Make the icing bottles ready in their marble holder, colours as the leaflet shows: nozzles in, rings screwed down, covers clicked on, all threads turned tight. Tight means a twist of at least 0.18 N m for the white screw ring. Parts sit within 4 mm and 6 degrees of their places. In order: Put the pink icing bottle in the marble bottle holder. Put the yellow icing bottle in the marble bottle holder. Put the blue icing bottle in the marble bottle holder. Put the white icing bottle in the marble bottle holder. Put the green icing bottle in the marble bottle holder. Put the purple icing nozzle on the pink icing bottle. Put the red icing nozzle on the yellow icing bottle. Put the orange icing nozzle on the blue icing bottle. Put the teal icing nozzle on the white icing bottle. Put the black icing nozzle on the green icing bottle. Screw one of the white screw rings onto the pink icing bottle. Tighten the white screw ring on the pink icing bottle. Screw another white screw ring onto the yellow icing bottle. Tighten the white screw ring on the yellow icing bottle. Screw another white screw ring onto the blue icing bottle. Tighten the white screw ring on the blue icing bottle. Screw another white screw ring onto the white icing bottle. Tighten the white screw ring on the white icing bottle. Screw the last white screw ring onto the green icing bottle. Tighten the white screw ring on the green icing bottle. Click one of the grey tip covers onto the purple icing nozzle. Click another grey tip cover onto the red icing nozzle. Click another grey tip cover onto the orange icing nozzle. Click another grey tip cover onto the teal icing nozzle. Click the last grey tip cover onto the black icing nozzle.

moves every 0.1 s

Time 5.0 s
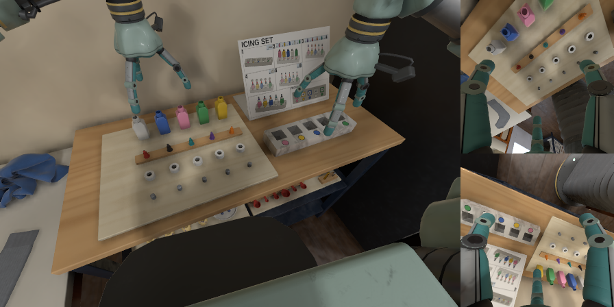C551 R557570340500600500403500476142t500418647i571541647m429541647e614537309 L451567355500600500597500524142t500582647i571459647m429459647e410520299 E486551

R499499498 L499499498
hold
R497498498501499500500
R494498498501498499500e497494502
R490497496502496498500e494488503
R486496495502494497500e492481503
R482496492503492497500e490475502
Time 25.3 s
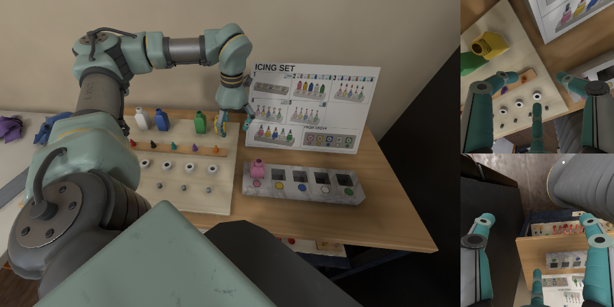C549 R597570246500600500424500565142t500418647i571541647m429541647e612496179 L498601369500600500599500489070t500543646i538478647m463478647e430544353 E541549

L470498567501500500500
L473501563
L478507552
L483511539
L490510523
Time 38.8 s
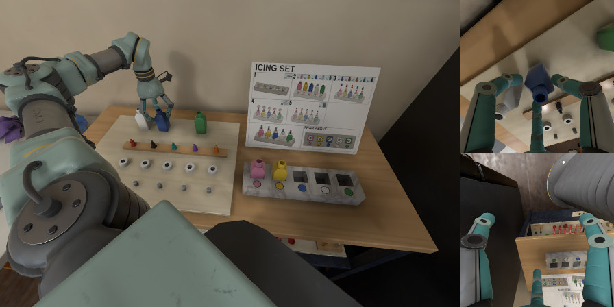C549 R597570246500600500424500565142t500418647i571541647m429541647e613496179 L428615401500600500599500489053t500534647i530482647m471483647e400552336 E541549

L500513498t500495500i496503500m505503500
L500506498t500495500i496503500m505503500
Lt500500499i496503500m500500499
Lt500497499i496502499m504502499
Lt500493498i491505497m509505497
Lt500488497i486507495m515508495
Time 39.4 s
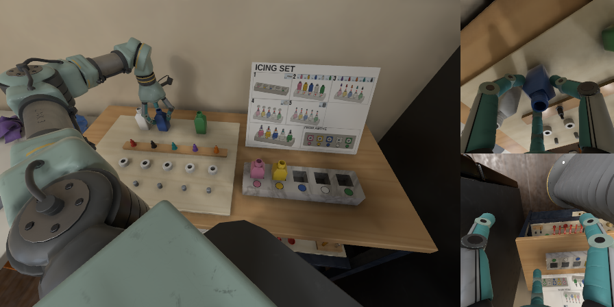C549 R597570246500600500424500565142t500418647i571541647m429541647e613496179 L428618401500600500599500489045t500531646i527485647m473485646e400552336 E541549

L500496498t500488496i486507494m515508494
L504481496i486507494
L511464493
L527452485500500500500t500490497
L542451476i486507495
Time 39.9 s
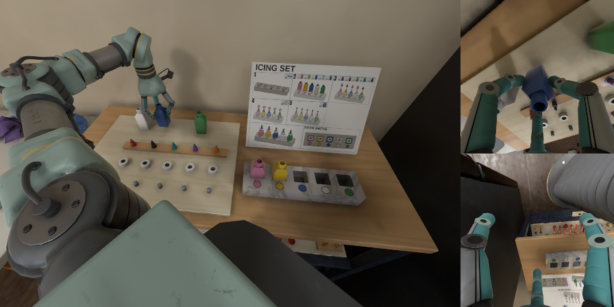C549 R597570246500600500424500565142t500418647i571541647m429541647e613496179 L432609398500600500599500489044t500529646i527485646m474485646e399552335 E541549

L557459468
L565469464
Re500500503 L570478461e516490513
L572484460e521487516
L572487459e525487519
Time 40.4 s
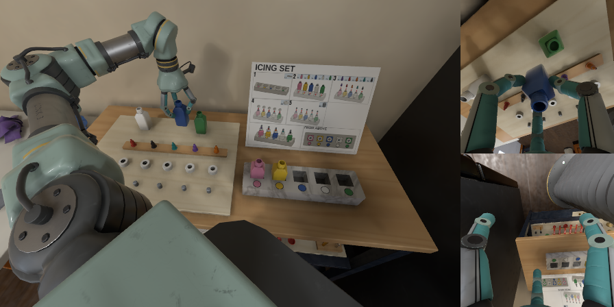C549 R597570246500600500424500565142t500418647i571541647m429541647e613496179 L456600386500600501599500489044t500529646i527485646m474485646e403549338 E541549

L572488459
L572489458
L573489458
L573489458
L573489459
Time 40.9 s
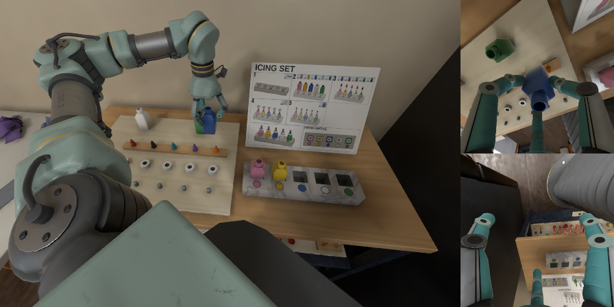C549 R597571246500600500424500565142t500418647i571541647m429541647e612496179 L483596371500600500599501490044t500529646i527485646m474485646e415545347 E541549

L573489459i485507495m515506495
L573489459
L573489459e567488521
L573489459
L572490459
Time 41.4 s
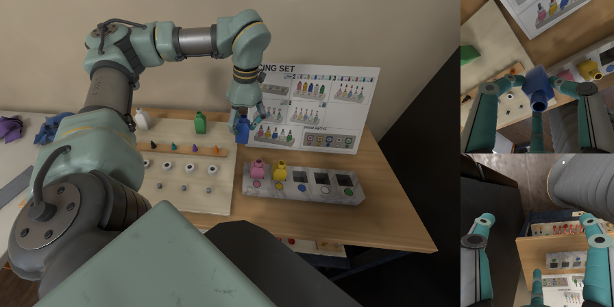C549 R597571246500600500424500565142t500418647i571541647m429541647e612496179 L510593356500600500599500489044t500529646i527485646m474485646e437540355 E541549

L572490459
L573490459
L573492459
L572498459
L569508460
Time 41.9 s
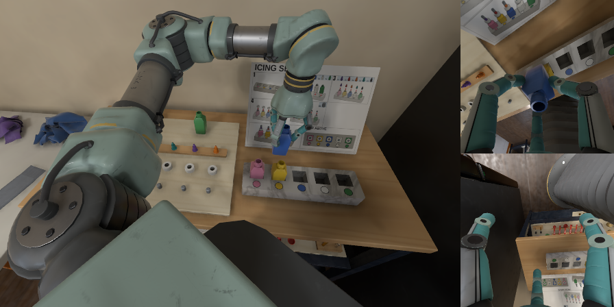C549 R597571246500600500424500565142t500418647i571541647m429541647e612496179 L534590343499600500599501490044t500529646i527485646m474485646e466537357 E541549

L560526465
L549541471
L532547481
L518544489i484506494
L507531495
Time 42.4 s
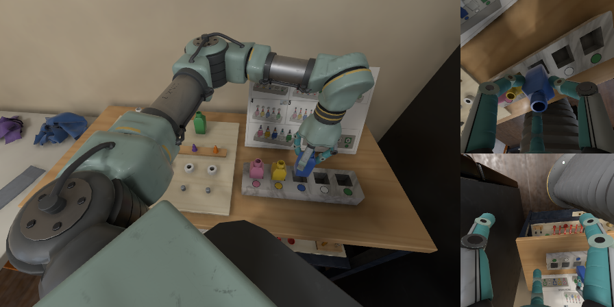C549 R597571246500600500424500565142t500418647i571541647m429541647e611496179 L552605333499600500599501490044t500529646i527484646m474485646e485546355 E541549

hold
hold
hold
hold
hold
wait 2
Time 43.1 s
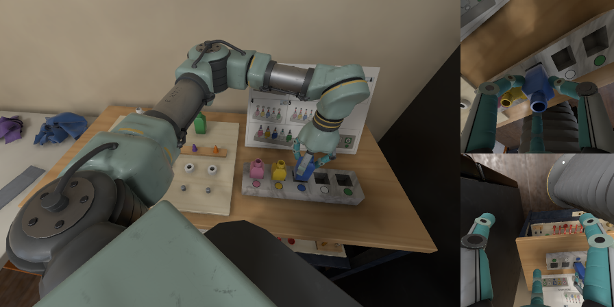C549 R597571246500600500424500565142t500418647i571541647m429541647e612496179 L553608333500600500599500490044t500529646i527484646m474485647e486549355 E541549

L498499501
hold
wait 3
L498499499t500491497m516506494
L498501499
L498503499
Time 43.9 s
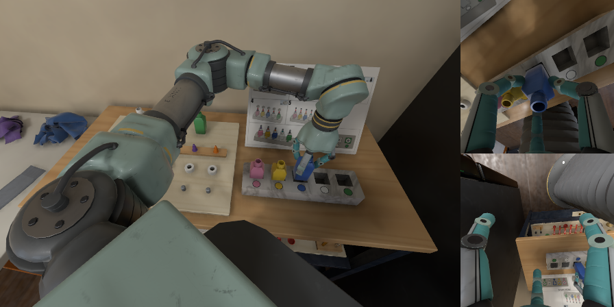C549 R597571246500600500424500565142t500418647i571541647m429541647e612496179 L553609333500600500599500490044t500529646i527484646m474484646e486549355 E541549

L498505499
L498506499
L498506499
L499506499
L499506499
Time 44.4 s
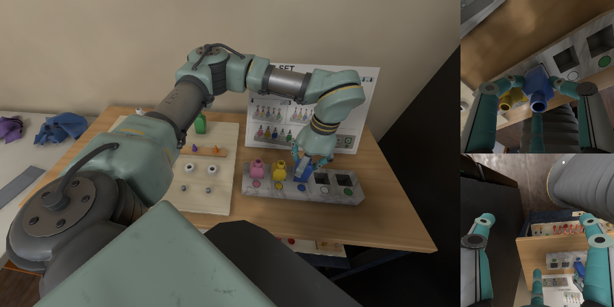C549 R597571246500600500424500565142t500418647i571541647m429541647e612496179 L553611333500600500599500489044t500529646i527484646m474484647e486551355 E541549

L499507499
L499507499
L498507500
L498507500
L498507500
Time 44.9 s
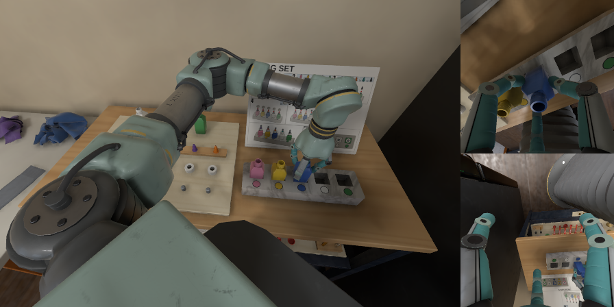C549 R597571246500600500424500565142t500418647i571541647m429541647e612496179 L553614333500600500599500489044t500529646i527484646m474484647e486553355 E541549

L499507500
L499507500
L499507500
L499506499
hold
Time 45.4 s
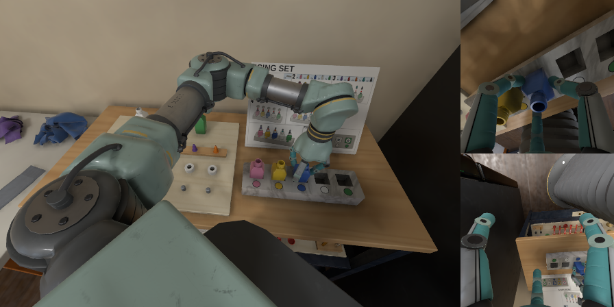C549 R597571246500600500424500565142t500418647i571541647m429541647e612496179 L553617333500600500599500490044t500529646i527484646m474484647e486555355 E541549

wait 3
Lt500494498i489504496m512504496
Lt500498499i497501499m504501499
L499498500t500501500i501500500m499500500
L499494500t500502500i502499500m498499500
L498479500t500504500i502499500m497498500
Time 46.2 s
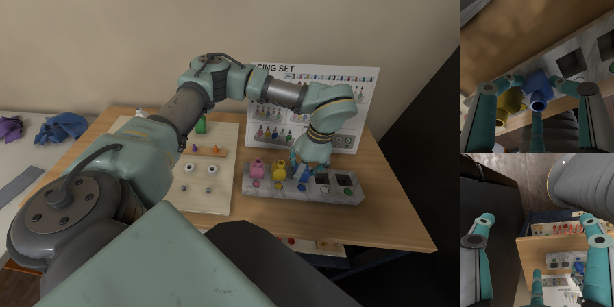C549 R597571246500600500424500565142t500418647i571541647m429541647e612496179 L553618333500600500599500489048t500531646i529483647m472483647e486555355 E541549

L495463501t500505500i503498500m496498500
L482452507t500512500i509495500m490495500
L465451515i508496500
L447462524i506497500
L434474530
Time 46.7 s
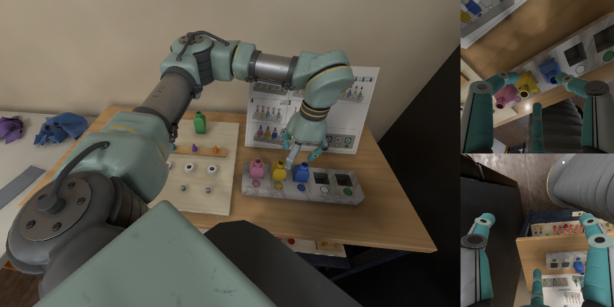C549 R597571246500600500424500565142t500418647i571541647m429541647e612496179 L543603338500600500599500489069t500543646i537479647m463479647e478545357 E541549

L427486534
L424493535
L424496535
L424498534
L424498534
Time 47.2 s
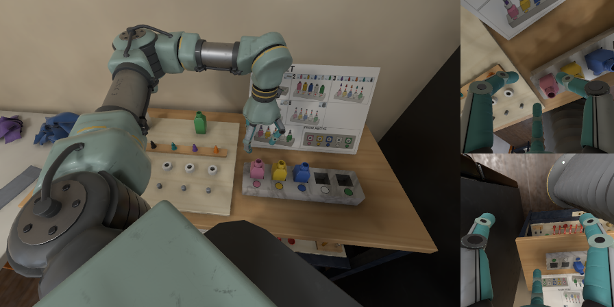C549 R597571246500600500424500565142t500418647i571541647m429541647e612496179 L516600351500600500599500489070t500543646i538479647m462478647e449543358 E541549

L424498534
L424498534
L424498535
L424499535
L425498535
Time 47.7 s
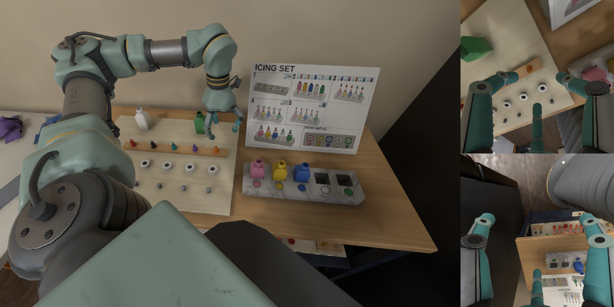C549 R597571246500600500424500565142t500418647i571541647m429541647e612496179 L488600364501600500599499489070t500543646i538479647m462478647e422545350 E541549

L425498534
L425498534
L424498534
L424499534
L424498534
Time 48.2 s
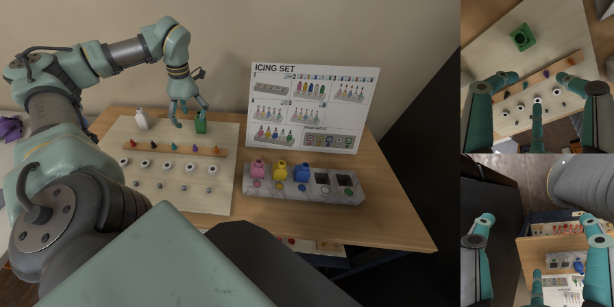C549 R597571246500600500424500565142t500418647i571541647m429541647e613496179 L461600378501600500599499490070t500543646i538479647m462478647e404548339 E541549

L425498534
L425498534
L425498533
L425499533
L424499533
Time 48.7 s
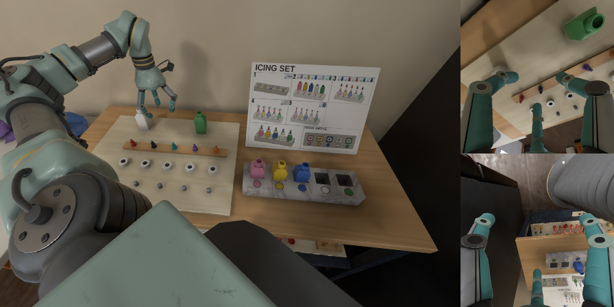C549 R597571246500600500424500565142t500418647i571541647m429541647e613496179 L433600391501600500599499490070t500543646i538479647m462478647e396551332 E541549

L426501533
L429505531
L442510526
L457514519
L474512511
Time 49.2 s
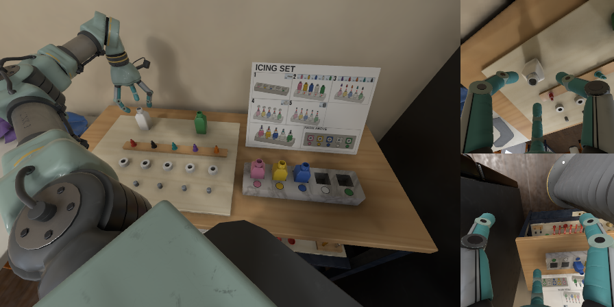C549 R597571246500600500424500565142t500418647i571541647m429541647e613496179 L410603402501600499599499490070t500543646i538478647m462478647e396551333 E541549

hold
hold
hold
hold
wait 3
L501498498
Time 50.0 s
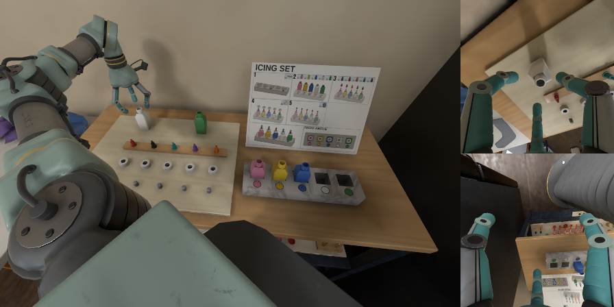C549 R597571246500600500424500565142t500418647i571541647m429541647e613496179 L408605403500600500599500489070t500543646i538479647m462478647e397551333 E541549

L502498497
hold
hold
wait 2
L501504499t500495500i496502500m504502500
L501510499
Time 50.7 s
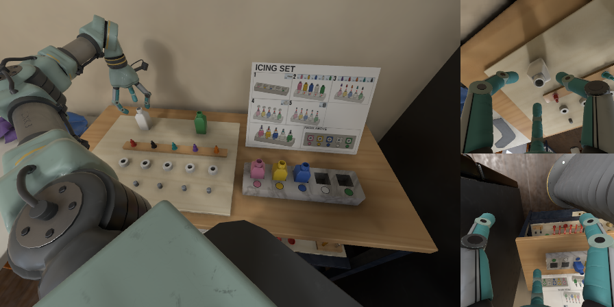C549 R597571246500600500424500565142t500418647i571541647m429541647e613496179 L408605402500600500599500489069t500542646i537479647m463478647e397551333 E541549

L500520499i496502500m504503500
L500527499t500495500i496503500m505503500
L500530499i496503500m505503500
L500528498t500496500i496503500m505502500
L500520498t500496500i495502500m505502500
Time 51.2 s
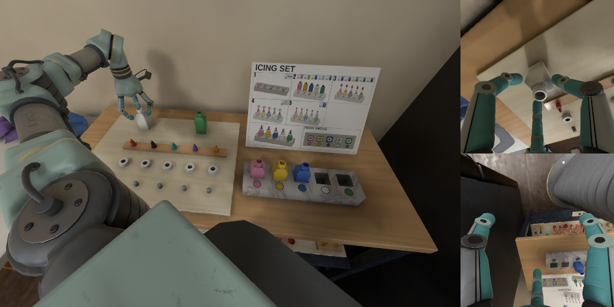C549 R597571246500600500424500565142t500418647i571541647m429541647e613496179 L408615403500600500599500489054t500535646i531483647m470483647e397553333 E541549

L500513498t500496500i495502500m505503500
Lt500496500i495502500m504503500
L500502499t500501500i496503500m505503500
Lt500498500i497502499m504502499
Lt500494498i491505497m509505497
Lt500488496i486507494m514507494
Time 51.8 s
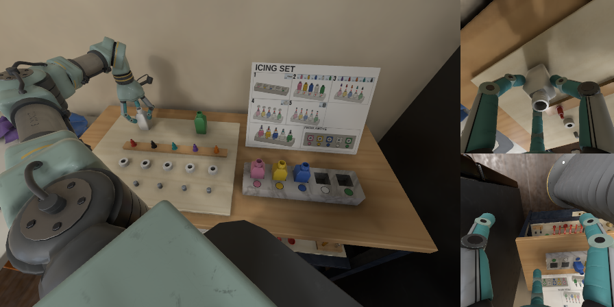C549 R597571246500600500424500565142t500418647i571541647m429541647e613496179 L408618403500600500599500490046t500532646i527485647m474485647e397553333 E541549

L502497498i486508494m514507494
L508484495
L518469491t500490497
L535462483i486507495
L551462476
